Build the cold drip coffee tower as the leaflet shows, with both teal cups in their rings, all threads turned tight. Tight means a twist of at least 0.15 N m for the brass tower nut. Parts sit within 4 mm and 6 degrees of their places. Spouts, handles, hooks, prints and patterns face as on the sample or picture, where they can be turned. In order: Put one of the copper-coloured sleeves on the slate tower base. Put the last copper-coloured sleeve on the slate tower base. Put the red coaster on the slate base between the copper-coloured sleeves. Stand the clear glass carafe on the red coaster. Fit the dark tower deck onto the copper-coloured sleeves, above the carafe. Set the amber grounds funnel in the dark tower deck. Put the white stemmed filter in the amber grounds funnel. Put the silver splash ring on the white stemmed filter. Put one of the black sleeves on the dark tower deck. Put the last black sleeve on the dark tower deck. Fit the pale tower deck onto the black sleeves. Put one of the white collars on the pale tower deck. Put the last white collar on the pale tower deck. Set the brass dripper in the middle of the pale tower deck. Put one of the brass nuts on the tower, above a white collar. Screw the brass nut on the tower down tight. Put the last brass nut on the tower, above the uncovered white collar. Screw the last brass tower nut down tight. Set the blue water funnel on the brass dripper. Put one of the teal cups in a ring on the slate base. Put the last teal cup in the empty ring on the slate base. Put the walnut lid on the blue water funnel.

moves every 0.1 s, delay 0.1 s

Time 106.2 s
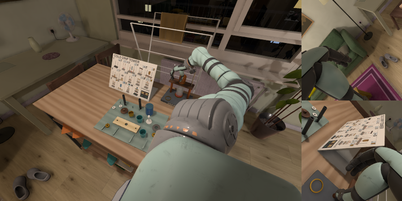C546 R541621414501600500414500551034t513516605i520561606m506562606e579576335 L359545217500600500589500454080t513510603i518411604m503410605e405531142 E437546

R465513463500486501500t500503500i500498500
R466515463499486500500t500503499i500497499m500497499
R466516464499487500500t500502500i500499500m500500499
R466516464500487501500
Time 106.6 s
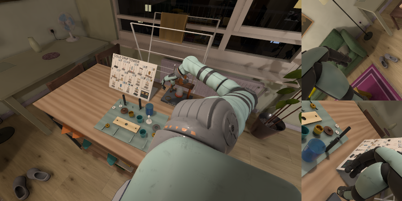C546 R526628399501600501405501532025t513520604i520558605m506558605e582581330 L359545217500600500589500454080t513510603i518411604m503410605e405531142 E437546

R466517464500486501500m500501500
R466519465499486501500
R467521465499487501500
R469522467500488500500
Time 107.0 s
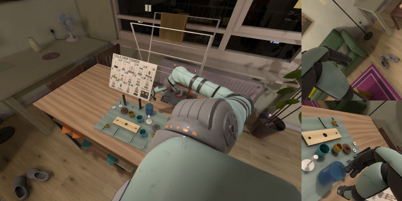C546 R511636383500600500401500513026t513520605i520558606m506559605e581586327 L359545217500600500589500454080t513510603i518411604m503410605e405531143 E437546

R471522470500489500500
R477520476499491501500
R485518483499494501500
R493512491500497500500
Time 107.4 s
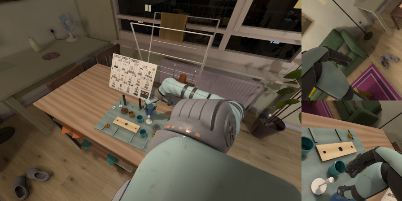C546 R500646372500600500400500498026t513520605i520558606m506559605e577593327 L359545217500600500589500454080t513510603i518411604m503410605e405531142 E437546

R498506497
R500502499
hold
hold
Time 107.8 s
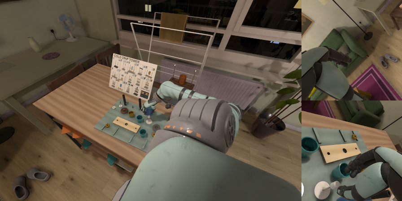C546 R498650370500600500400500496026t513520605i520558606m506559605e575596326 L359545217500600500589500454080t513510603i518411604m503410605e405531142 E437546

R500498499
hold
R500502500
R501509500
R501514499
R501516499
